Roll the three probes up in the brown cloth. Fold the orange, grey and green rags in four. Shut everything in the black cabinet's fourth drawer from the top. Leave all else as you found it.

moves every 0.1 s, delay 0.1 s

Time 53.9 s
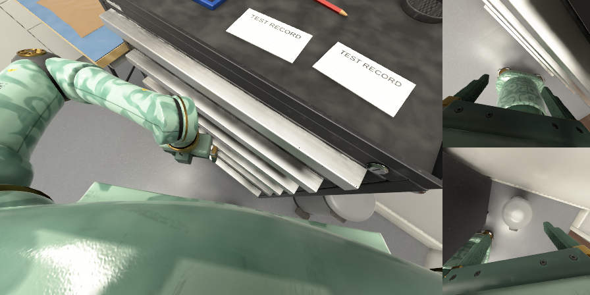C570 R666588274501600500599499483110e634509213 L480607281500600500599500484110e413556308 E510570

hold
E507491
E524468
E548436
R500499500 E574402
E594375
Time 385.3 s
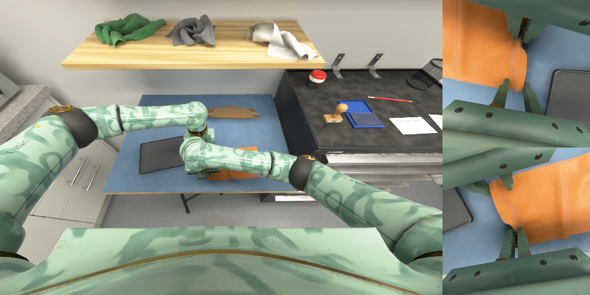C558 R487638306504599516600495506007e555589285 L481638329504600493400503494029e417561301 E500558

L503502500
R501501500 L503501500500500499497
L503502500
R501502500 L503502500500500499496
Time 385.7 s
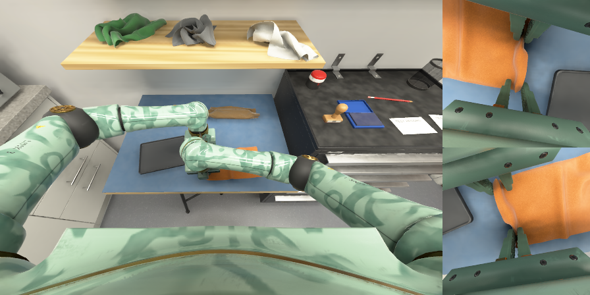C558 R487638306504599516600495506007e555589285 L482638329504600493400504494022e418561301 E500558

L504502500
L503501500500500500497
L503502500
L502502500499500499497
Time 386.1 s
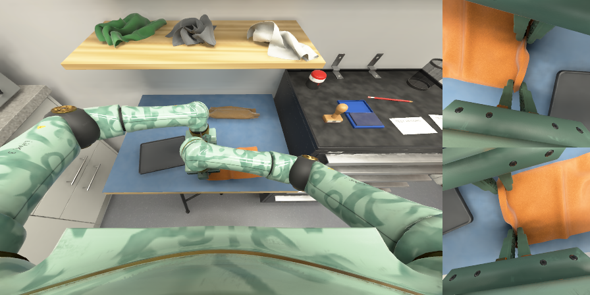C558 R487638306504599516600495506007e555589285 L483638329505600493400505494014e419561301 E500558

L502502500
L501502500500500500500
hold
hold
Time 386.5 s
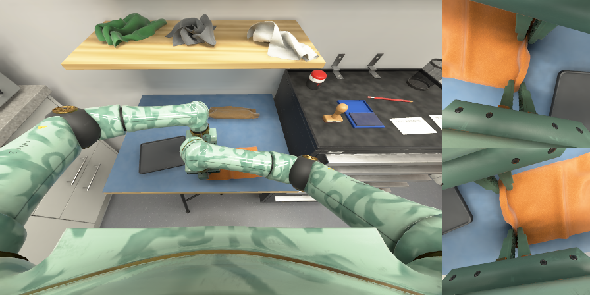C558 R487638306504599516600495506007e556589285 L483638329506600493400505494012e419562301 E500558

L502502500500500500494
L503502500500500500494
L503502500
hold
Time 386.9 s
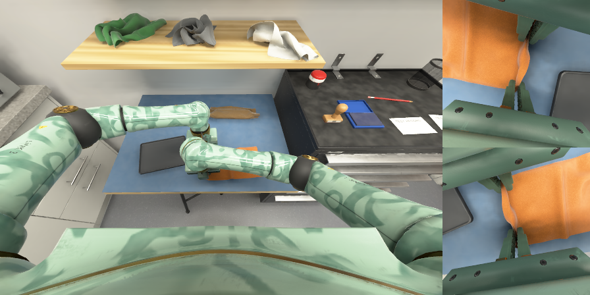C558 R487638306504599516600495506007e556589285 L484638329506600493400505494008e419562301 E500558

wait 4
L501501500
hold
L501502500
hold
hold
hold
R502495500499499500500 L503495500500499500500
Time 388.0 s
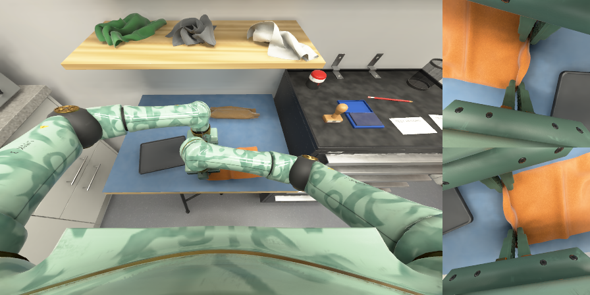C558 R487638306504599516600495506007e556589285 L484638329505600493400505494007e420562301 E500558

R503488500499498500500 L504488499500498500500
R505478500500497499500 L506478499500498500500
R507472498500496499500 L507471498500497499500
R509469498500496499500 L509469498500497499500
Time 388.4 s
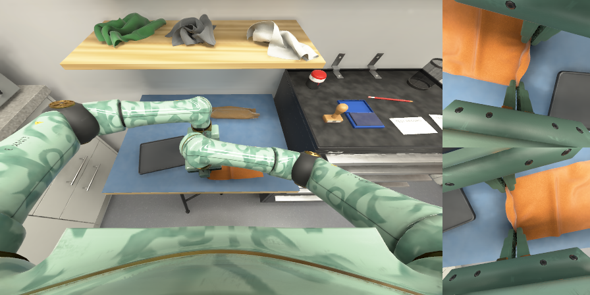C558 R488631306504599516599495509005e556587287 L486631328506600493401505491005e420559302 E500558

R511470498500497499500 L511470497500497499490
R512470497500497498500 L513470497500497499500
R514471496 L513470496500497499500
R515471496500498498500e513468521 L512471495499498499500
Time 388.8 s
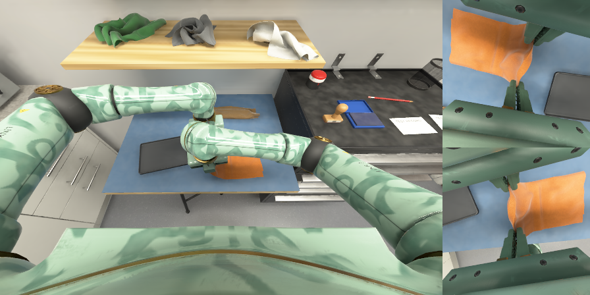C558 R493619305504599516599493514005e560580293 L491618327508600494401507486004e420552304 E500558

R516470496500497498500e514464521 L512471495499497499500
R517471496500495498500 L512472495500496498500
R517472496500494497500 L511472495501494498500
R519471497500491496500 L510471494501490497500
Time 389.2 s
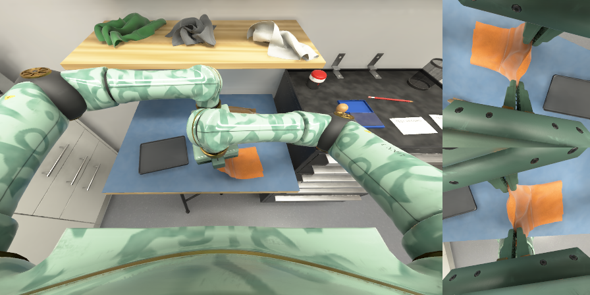C558 R500606303505598517598491519005e566567301 L496606325511599495402509481004e422544306 E500558

R520471497501488496500 L510471493501488497500
R520472497501487496500 L509473493501487497500
R520473498501486496500e516467506 L508474493501487496500
R517477499501487496500e514473504 L506477495501487496500
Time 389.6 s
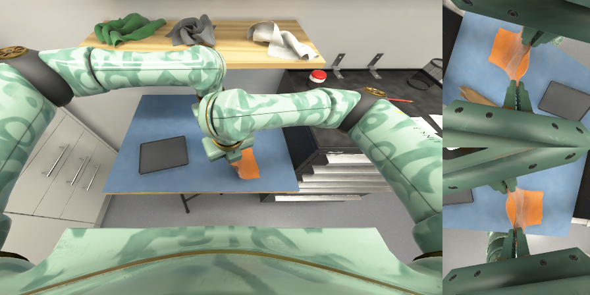C558 R508594302507598520592486536005e572554305 L500594322516599499408514464004e421536307 E500558

R513481499501487496500e510482502 L503481498501487497500
R510484501501486496500 L501485500501486497500
R508486504502487497500 L500487501502487497500
R506488506502487498500 L498488502502487498500
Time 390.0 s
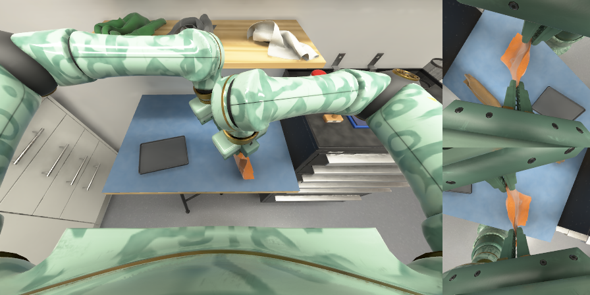C558 R513586302508597523583481553005e577545306 L501586322520598505418520447004e419530307 E500558

R506489507502487498500e507491498 L497489502502487498500
R506490509502486497500e510492499 L496489503502486498500
R505490511503486497500 L496490502502486498500
R504492512503487497500 L496492502502487498500
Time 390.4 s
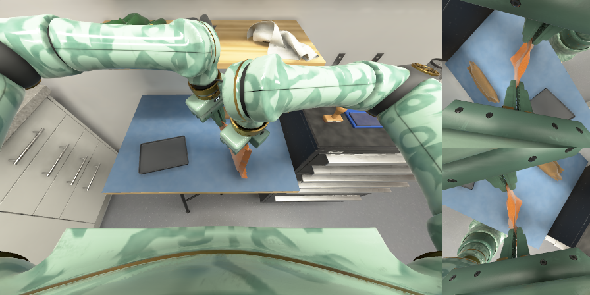C558 R516582306506596528570476568005e581542305 L500582323522597512430524432004e417526306 E500558

R503492512502487498500e508498498 L496493503503487498500
R503493513502487498500 L496494503502487498500
R503494514503487498500 L497494503502487498500
R503497513503487498500e507507496 L498496503502487498500
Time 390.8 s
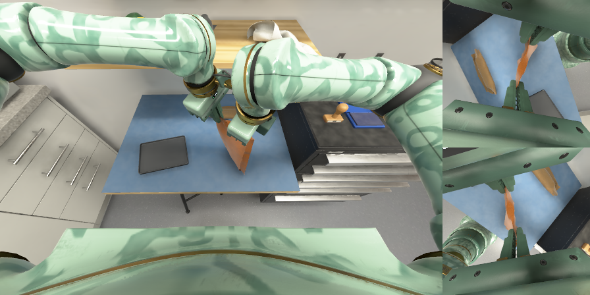C558 R517578311503595532554472579005e584542305 L498579324522596519445528421004e415522305 E500558

R503497513503487498500e508506496 L499497504503486498500
R502497514502486499500e508511495 L499498504502486499500
R502498514502486499500 L499498504502487500500
R501499516502487500500 L499498506502487500500
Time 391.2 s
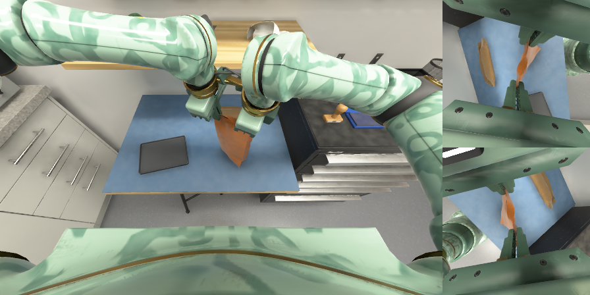C558 R518578317498594535537468587005e588546303 L498578326519594527463532413004e416519304 E500558

R501499517502487500500 L498498507502486499500
R501498518502486500500 L498498508502486499500
R501498519503486499500 L499498509502486500500
R501499520503486499500e501515495 L499499509502486500500
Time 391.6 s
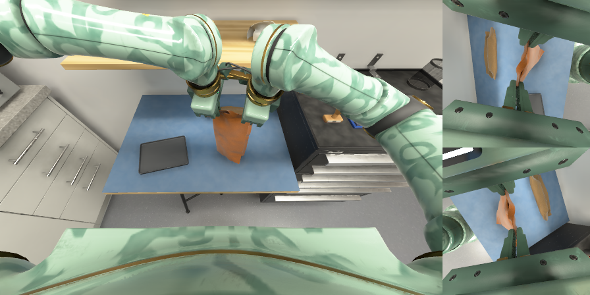C558 R519577325491593536518466592005e589554300 L497577330514593533482535408004e418516304 E500558

R500499520503487500500e500513495 L499499509502487500500
R500499516502490500500e499513496 L499499507502490500500
R500499511502493500500 L499499505501492499500
R500500506501496500500 L499500503
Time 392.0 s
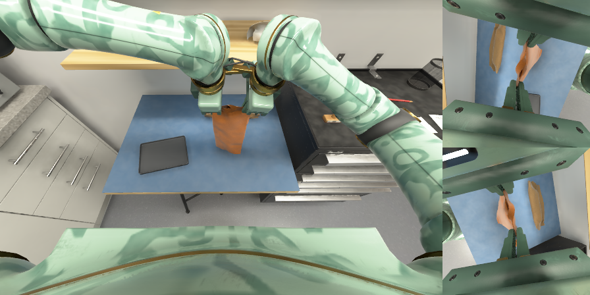C558 R519577333486592537502463593005e589560298 L497577333508593537498537407004e422513304 E500558

hold
hold
hold
hold
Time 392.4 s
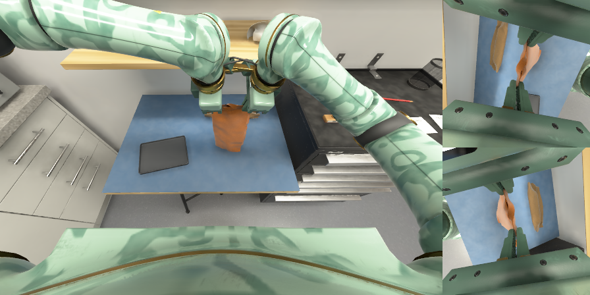C558 R519577334485592537500463593005e588562298 L496577334508593537500537407004e422513305 E500558

hold
hold
hold
hold
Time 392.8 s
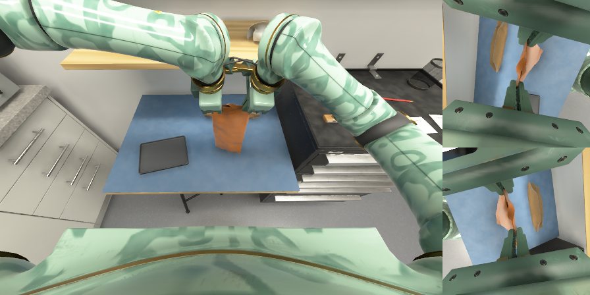C558 R519577334485592537500463593005e588562298 L496577334508593537500537407004e422513305 E500558

hold
hold
hold
hold
hold
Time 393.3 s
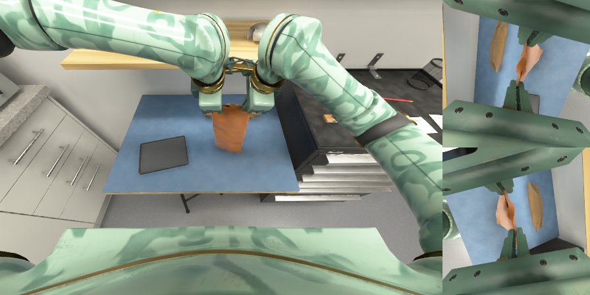C558 R519577334485592537500463593005e588562298 L496577334508593537500537407004e422513305 E500558

hold
R499501495499499500500 L500501495
R499503490498499500500 L499503490499499501500
R499505485497500500500 L498506485497499501500
R499507482497500500500 L498508482496500501500
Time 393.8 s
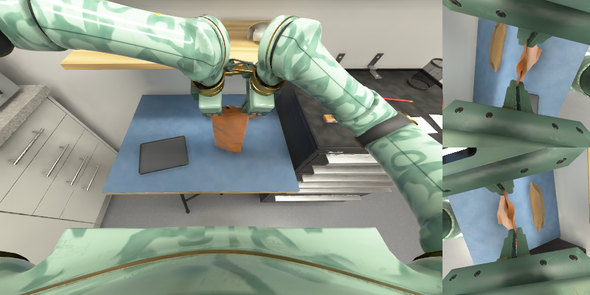C558 R519578332485592536500464593005e589562298 L496578332507593537500537407004e422513304 E500558

R499509481496500500500 L498509480496500500500
R499510481495500500500 L498510481496500500500
R499511482495500500500 L498511482495500500500
R499512483496500500500e501508496 L499512482495500500500
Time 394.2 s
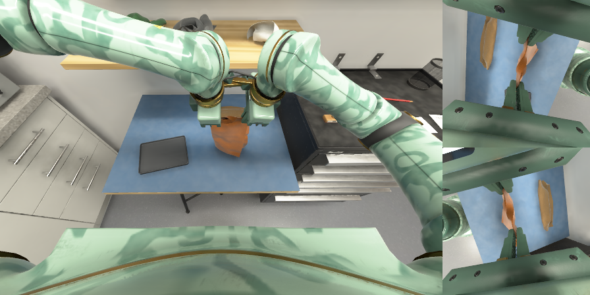C558 R518582324485594531500469595005e591561297 L495582324507595532500532405004e422513305 E500558

R499513483496500500500 L499513483496500500500
R499514483496500500500 L499514483496500500500
R499514483496500500500 L499514483496500500500
R499514483496500500500 L499514483496500500500
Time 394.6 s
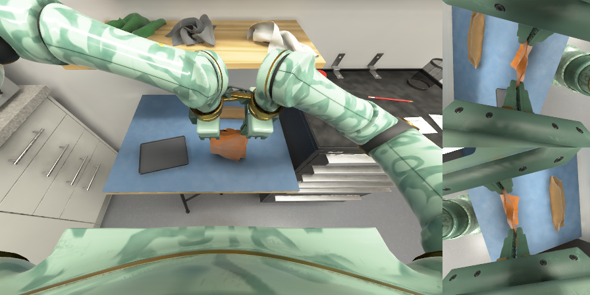C558 R518587317485596525500475597005e591565295 L495587317507596526500526403004e422516305 E500558

R500515484495499500500 L500514484496500500500
R500515484495499500500 L500515484495500500500
R500514483495500500500 L500514483495500500500
R500513482495500500500e501511493 L500514482495500500500
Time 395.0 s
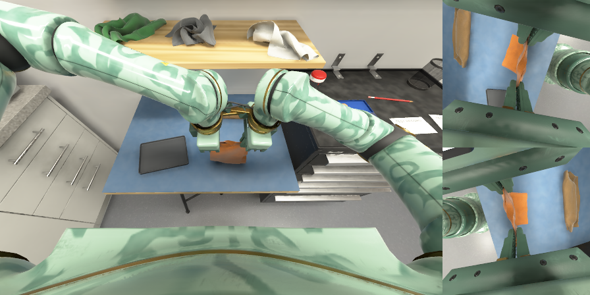C558 R518594310484597519499481598005e592568293 L495594310507598520500520402004e422519306 E500558

R500513481495500500500 L500513481495500500500
R500514480495500500500 L500514480495500500500
R500513480495500500500 L500513480495500500500
R500513481494500500500 L500513480494500500500
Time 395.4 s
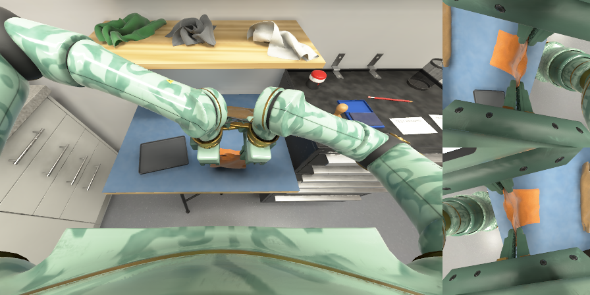C558 R518600303484598512500488599005e593572290 L495600303507599513500513401004e424523307 E500558

R500514482494500500500 L500514482494500500500
R500514485495500500500 L500514485494500500500
R500516488494500500500e500514490 L500516489494500500500
R500516492494500500500e499514489 L500516493494500500500
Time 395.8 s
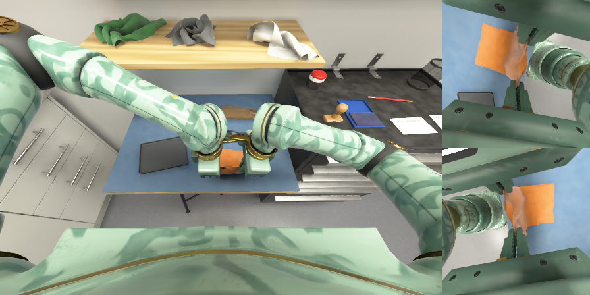C558 R517606295484599504500496600005e594576287 L495606295507600504500504400004e425528308 E500558

R500514496494500500500 L500514495494500500500
R500510498495500500500 L500510497495499500500
R500506498 L500506499
hold
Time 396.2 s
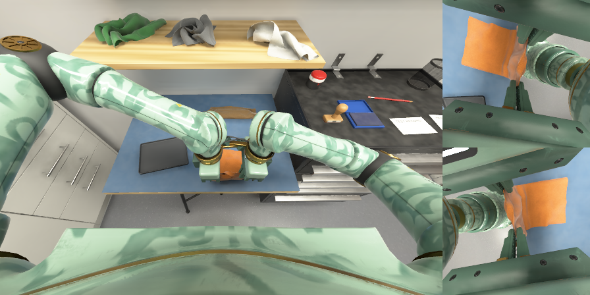C558 R518612293484599495500505600005e593581283 L495612293506600496500496400004e424534308 E500558

hold
hold
hold
R500500503498500500500 L500499503498501500500
R500500507496501500500 L500500506496501500500
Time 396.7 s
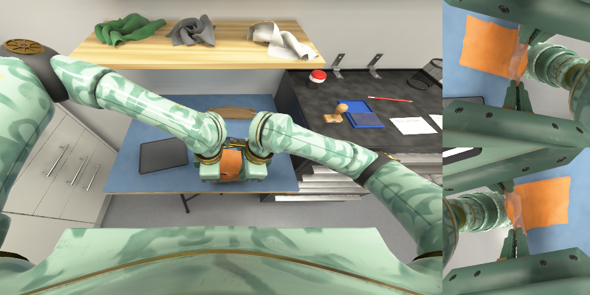C558 R518612293484599495500505600005e593581283 L495613293506600495500495400004e424534308 E500558

R499501511494502500500 L499501511493502499500
R499502513492502500500 L499502514492502499500
R499503514491502500500 L499502515491502500500
R500503514492502500500 L500503515491502500500
